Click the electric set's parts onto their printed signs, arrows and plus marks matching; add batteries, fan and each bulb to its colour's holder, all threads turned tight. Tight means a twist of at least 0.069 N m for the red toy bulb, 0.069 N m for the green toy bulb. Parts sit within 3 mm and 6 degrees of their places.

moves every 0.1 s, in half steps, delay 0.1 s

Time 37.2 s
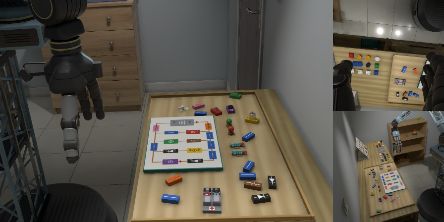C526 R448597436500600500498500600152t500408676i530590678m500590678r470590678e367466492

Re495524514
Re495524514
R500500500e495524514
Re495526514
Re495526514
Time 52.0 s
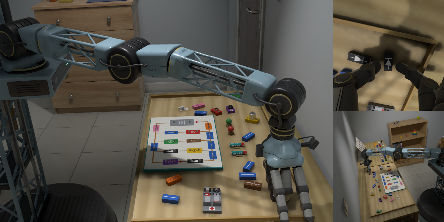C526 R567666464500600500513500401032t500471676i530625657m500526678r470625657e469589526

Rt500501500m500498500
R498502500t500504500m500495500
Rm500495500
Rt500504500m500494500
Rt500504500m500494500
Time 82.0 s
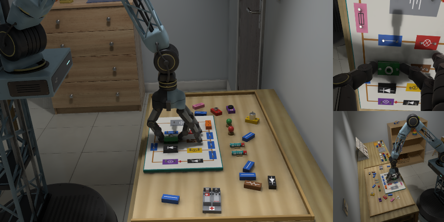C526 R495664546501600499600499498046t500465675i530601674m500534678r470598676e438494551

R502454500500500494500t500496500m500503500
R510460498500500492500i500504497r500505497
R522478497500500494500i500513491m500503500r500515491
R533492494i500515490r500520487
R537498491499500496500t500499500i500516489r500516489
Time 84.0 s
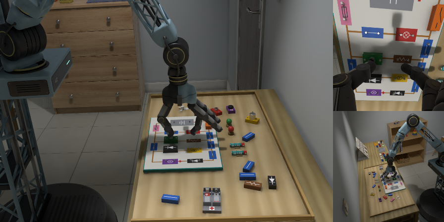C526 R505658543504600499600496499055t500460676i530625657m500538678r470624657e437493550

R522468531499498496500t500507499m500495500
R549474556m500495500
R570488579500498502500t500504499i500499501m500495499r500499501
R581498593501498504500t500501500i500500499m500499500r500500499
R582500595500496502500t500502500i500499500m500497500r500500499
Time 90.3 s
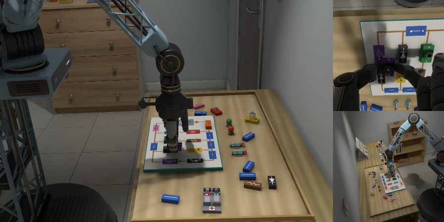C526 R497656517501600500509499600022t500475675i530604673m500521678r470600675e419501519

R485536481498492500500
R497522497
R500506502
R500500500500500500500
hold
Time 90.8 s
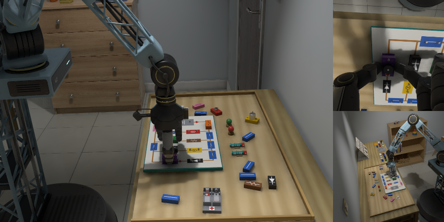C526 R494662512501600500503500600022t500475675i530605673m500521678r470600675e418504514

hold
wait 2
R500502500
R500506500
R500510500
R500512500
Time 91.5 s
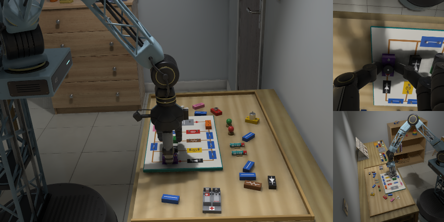C526 R494662512501600500503500600022t500475675i530605672m500521678r470600675e419505514

hold
R500502500
hold
hold
R500500500t500509498i500502498m500487496
R500498500t500503499i500501499m500496499
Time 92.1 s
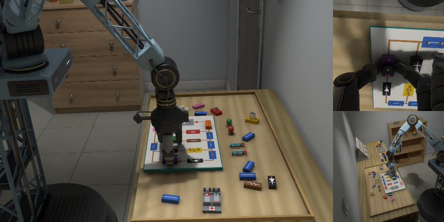C526 R494664512501600500503500600022t500475675i530605672m500521678r470600675e420506514

Rt500499500i500501500m500501500
hold
R500498500t500499500
R500494500t500499500m500500499
R500476500502500501500t500497500m500503500r500502499
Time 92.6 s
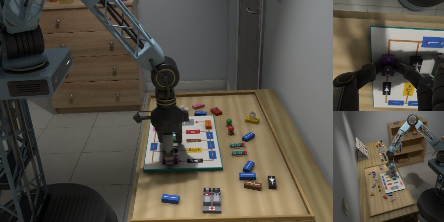C526 R494664512501600500503500600026t500474676i530604673m500523678r470600675e419506514

R500460500506500500500t500493500i500508495m500508500r500509494
R500464508506500500500i500514490r500514491
R500480516506500500500t500496500i500515489m500504500r500518487
R503492528506500499500t500499500i500510492r500515489
R501498529504500499500i500508493r500511492
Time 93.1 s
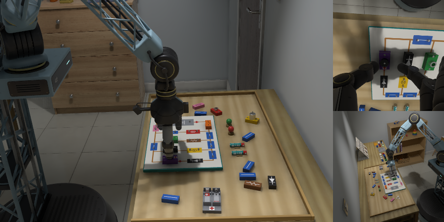C526 R494656516501600505503495600040t500467676i530619662m500530678r470618662e415503513

R501502527i500505495r500506495
R503508522502500501500i500504496
R501514512i500505496r500502498
R499522502502500500500i500503497r500505496
R499532502i500504496
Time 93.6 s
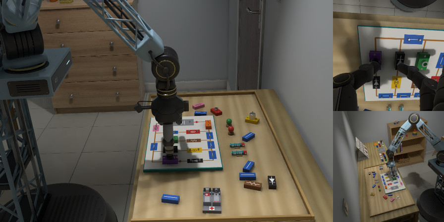C526 R494658520500600506503494600039t500468675i530622659m500530678r470621660e416503514

R499540502i500502498r500502498
R499540504t500497502
hold
Rt500494504
Rt500494505
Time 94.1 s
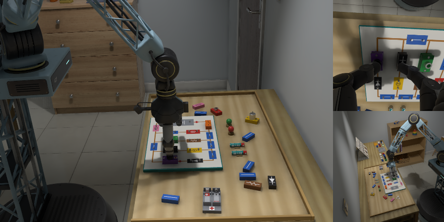C526 R494659519501600503503497600036t500471673i530625657m500530678r470625657e419502516

R500530506t500494504m500499500
R500510506t500499503m500497500
R499486502
R498470486508500500500t500502501e464502474
R499462463504504499500i500499501m500495499r500499501
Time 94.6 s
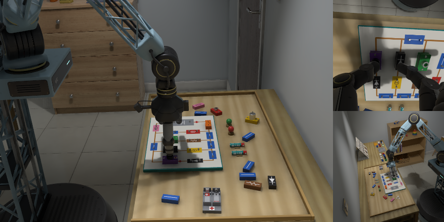C526 R495657520500600505503495600035t500469676i530625657m500528678r470625657e417502516

R498476426502508500500t500506498i500493506m500489497r500494505
R497490398500512500500t500501500i500500501m500499500r500500499
R496498379498514500500i500502499m500504501r500502499
R498500377494516501500
R498504377494516501500
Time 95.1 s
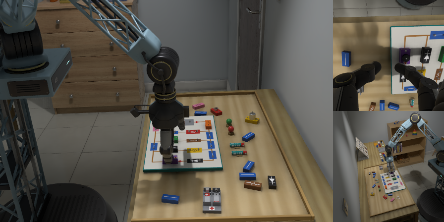C526 R494652496501600505512495599030t500472675i530625657m500525677r470624657e409504509

R501506380494516500500e494534467
R499520397494514500500e497540466
R498532420494510501500e507540471
R501542454496506501500e514534482
R501540481
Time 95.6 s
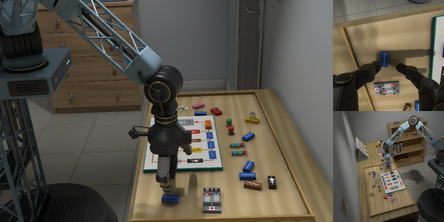C526 R494658468500600501525499597032t500471675i530624658m500527678r470625657e409516499

R501526498
hold
hold
hold
R498512500t500501500m500499500
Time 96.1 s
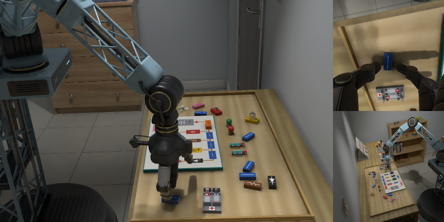C526 R494662467500600500525500597032t500471675i530624658m500527678r470625657e411518498

R498526499t500504500m500496500
R500530500
R500524500t500504500m500496500
R499514502t500504500m500496500
Rt500504500m500496500
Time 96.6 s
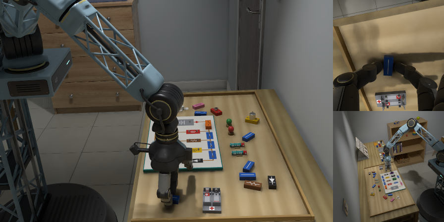C526 R494667467500600500525500597024t500475675i530624658m500523678r470625657e412521497

Rt500504500m500496500
Rt500504500m500496500
Rt500501500m500498500
Rt500504498i500499501m500492497r500496504
Rt500509497i500495505m500485494r500493506
Rt500510496i500491508m500483493r500493506
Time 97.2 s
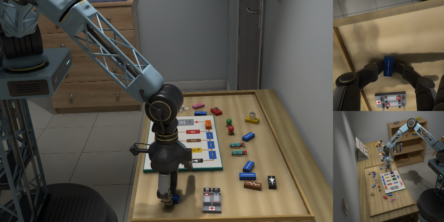C526 R494668467500600500525500597017t500478675i530623659m500519678r470623658e412521497

R500496500500502500500t500511496i500492507r500492506
R500476502500506500500i500492506r500492506
R499454511500512500500i500493505r500492506
R492442541500526500500r500492505
R486442574500542500500i500499500r500492505
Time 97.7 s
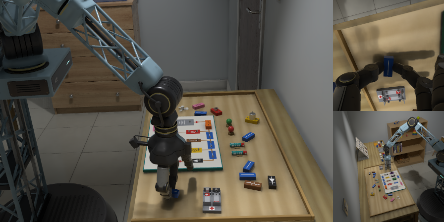C526 R493661469500600500532500595015t500479675i530608671m500518677r470611668e411518499

R484460599500552500500r500492505
R481480612500560500500r500492505
R480494616500566502500
R478496617500568502500e527448576
R478498617502568500500e527454576
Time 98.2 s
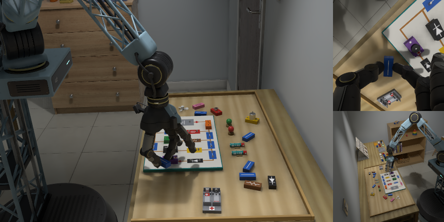C526 R488654497501600499576500565015t500479675i530602674m500518677r470600675e415499518

R478500617502566500500e529458581
R480500616500562502500e529464583
R481502612500558502500
R483510597502548501500
R485520578502536500500
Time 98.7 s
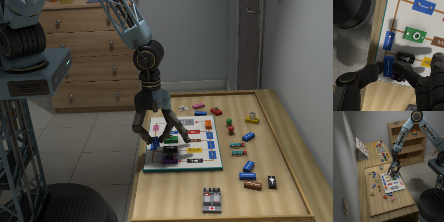C526 R482655527501600499599499513015t500479675i530602674m500518677r470599675e422487540

R491530548500522500500
R496534524500512502500
R500524506
hold
hold
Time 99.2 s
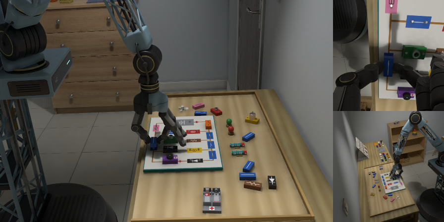C526 R481661536500600500600500497015t500479675i530602674m500518677r470599675e430489548

hold
R500502502
R499504504
R499506502500500498500
R498508500
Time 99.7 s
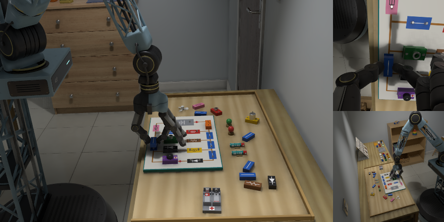C526 R481662537500600500600500498015t500479675i530602674m500518677r470599675e430489548

R500510500
R500512502
hold
R500502500
hold
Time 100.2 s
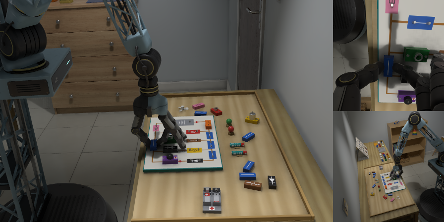C526 R481664537501600500600499498015t500479675i530602674m500518677r470599675e432490547

hold
R500498500t500505498i500503498m500492497
Rt500501500i500501500m500499500
R500498500t500499500m500501500
Ri500501499
R500498500t500499500m500500499
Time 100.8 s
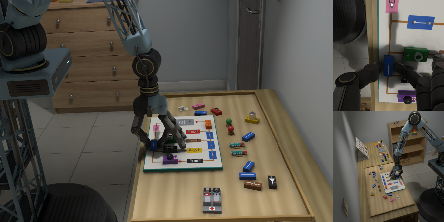C526 R481664537501600499600499498018t500478675i530602674m500520678r470599675e431490547

R500496500t500498500m500501500r500502499
R498484500501500498500t500494500i500506497m500506500r500506497
R500474500500500494500t500493500i500514491m500507500r500514492
R514474498500502492500t500495500i500514490m500505500r500517488
R531484498500500492500i500510493r500514490
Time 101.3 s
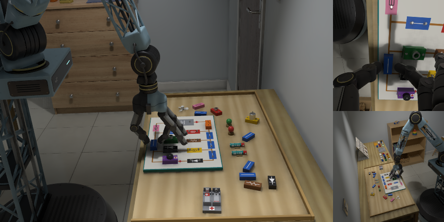C526 R481661537503600500600497498028t500473676i530608670m500525678r470606672e428488547

R534496497500500494500i500505496r500510492
R526506497i500506495r500508493
R516516498500500498500
R506524499i500505496
R500528500i500505496r500503497
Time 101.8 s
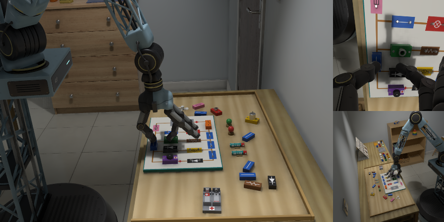C526 R488660536507600500600493497032t500471675i530616664m500526678r470620661e429489547

R502538500i500505496
R504538499t500498503i500505495
Rt500497504i500504496r500506495
Rt500496505i500504496
Rt500495505i500503497r500505496
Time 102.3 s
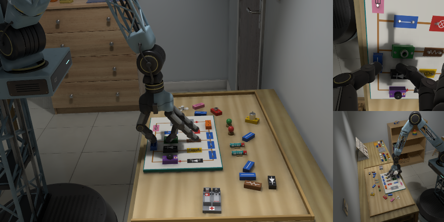C526 R487661537504600500600495497029t500474673i530620661m500526678r470619662e431490547

R506530499t500494506r500503497
R506508499t500493506
R506486499i500503497
R513472493500502492500t500494504i500503497
R527464485499506496500t500499500i500503497
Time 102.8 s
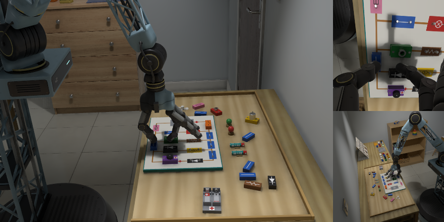C526 R488660536505600500600495497034t500469678i530618662m500526678r470624657e430489547

R560474468500512498500t500503498i500503497
R588490455500516500500t500504497
R600498448500520502500i500505496
R604498447501522504500
R606498444500524502500i500506495e552554478
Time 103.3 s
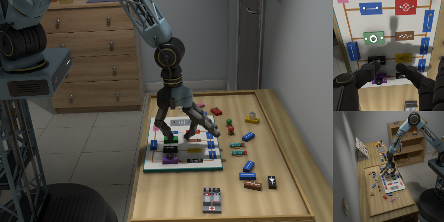C526 R505654528506600499599494485032t500471677i530616664m500526678r470625657e434493546

R607500444500526502500i500505496e553558480
R606502444500526502500i500505496e556564486
R606502446499526502500e557568490
R606500446498524500500e557574488
R602502445500522500500i500502498e555578488
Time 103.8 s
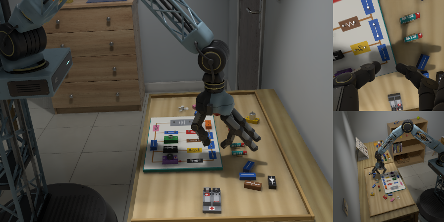C526 R537654512501600500592499460032t500471676i530623658m500526678r470625657e452514540

R589512453500518500500e551580489
R571524463500512500500
R544534477500508498500
R518536489
R505522497498502499500
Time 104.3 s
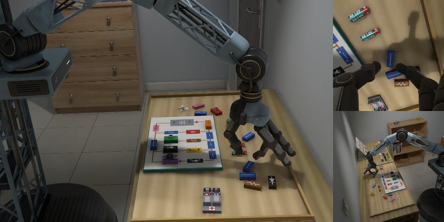C526 R555659502500600501586500449032t500471676i530623659m500527678r470625657e462532537

R500508500
hold
hold
R499514502t500503500i500502498m500499501
R499530502t500506500m500496501
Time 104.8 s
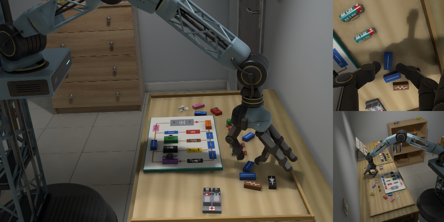C526 R555661502501600500586499448032t500471676i530623659m500526678r470625657e463532538

R500534500
R500524500t500506500m500494500
R500512500t500506500m500494500
Rt500506500m500494500
Rt500501499m500498499
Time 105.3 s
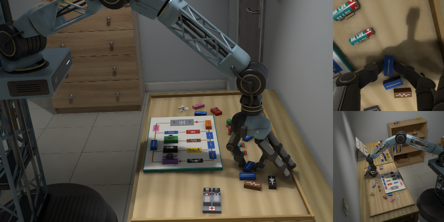C526 R555667502501600500586499448019t500478676i530622659m500521679r470625657e464536537

Rt500505498i500502498m500492497r500498502
R498502500t500509496i500498502m500486494r500493506
R498496500t500512495i500494505m500481492r500493506
R497478503500496500500i500492507m500482493r500492506
R489460507500490500500t500511496i500492506r500492506
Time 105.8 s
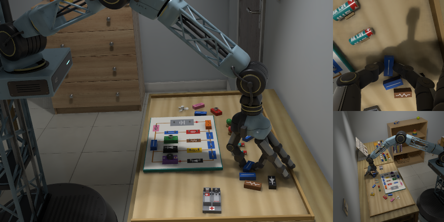C526 R555667502501600500586499448015t500480675i530619662m500519678r470620661e464535537

R467452523500476500500i500493505r500492506
R440458540500464500500i500494504r500492505
R423474553500456500500i500495503r500492505
R417490556500452500500i500496503r500492505
R425500552502458501500i500496502r500492505
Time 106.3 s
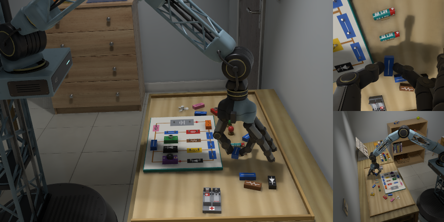C526 R544658510501600499596499471015t500480675i530608670m500519678r470608670e455519539

R437504543502468501500r500492504
R457514527500482502500i500499500r500495502
R477522516500490502500i500497502r500496501
R493516506i500495502r500496501
R498504500
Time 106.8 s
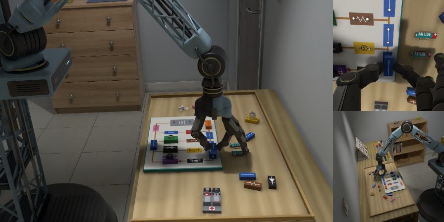C526 R529660519501600500600499497015t500480675i530604672m500519678r470597675e448510539

hold
Ri500496502
hold
R498502500
R496506501
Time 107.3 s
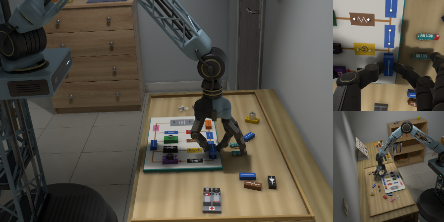C526 R529661520501600500600499497015t500480675i530596676m500519678r470594676e449510539

R498508499
R500508498
R500510500
R499510502
R500508500
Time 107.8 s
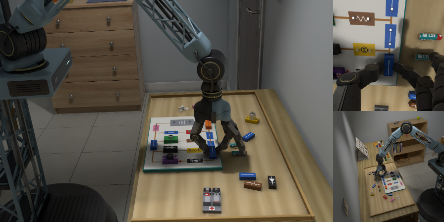C526 R529663519501600500600499497015t500480675i530595676m500519678r470594676e449512539

hold
R500500500
hold
Rt500508497m500487495
Rt500503499m500495498
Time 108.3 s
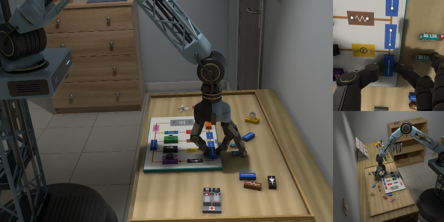C526 R529664519501600500600499497015t500480675i530595676m500519678r470594676e450512539

R500498500t500499500m500501500
hold
Rt500499500
R500498500t500499500m500501500
R500496500t500497500i500504498m500503500r500504498
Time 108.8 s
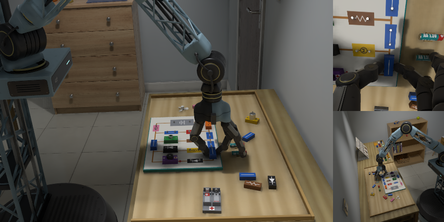C526 R529664519501600500600499497019t500478676i530595676m500521678r470594676e449512539

R498484500499500496500t500492500i500512493m500507500r500512494
R500474502500500492500t500493500i500517490m500505500r500516491
R515474500500500492500i500519488r500520488
R530484497500500492500t500498500i500517488
R536496497i500512491r500510493
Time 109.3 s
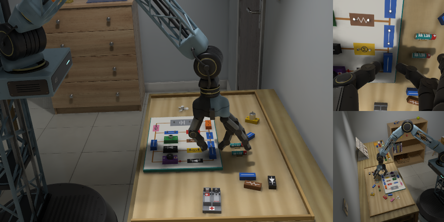C526 R530659520505600500600495497032t500471676i530611667m500527678r470610667e447509539

R529504499i500507494r500508494
R516514500500500498500i500504497r500506495
R504524501r500504497
R500530500e507518488
R500540500t500499501r500501499
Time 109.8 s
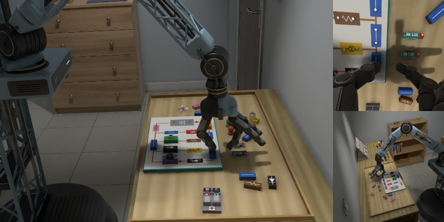C526 R536660519507600500600493497032t500472675i530625657m500527678r470624658e449511539

R502538500
R502536500t500497503
Rt500497504r500503497
Rt500496504
R504532499
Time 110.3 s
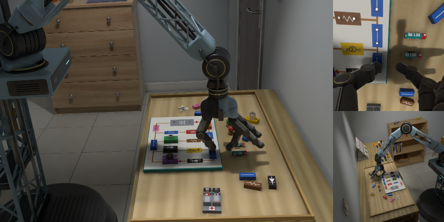C526 R536661519505600500600495497030t500473673i530625657m500527678r470622660e450513538

R504510499t500495505
R503488497
R509472487
R518464475499502496500t500499501
R541474450500504500500t500502498
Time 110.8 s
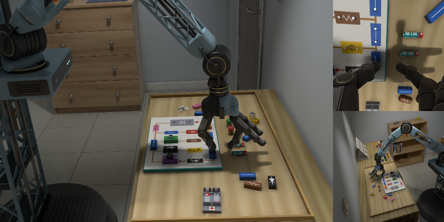C526 R538656518507600500600493497035t500468678i530625657m500527678r470622659e448511538

R562488427500506502500
R571498414501508504500
R571500414501510504500
R567500423499508504500
R562502428499508502500
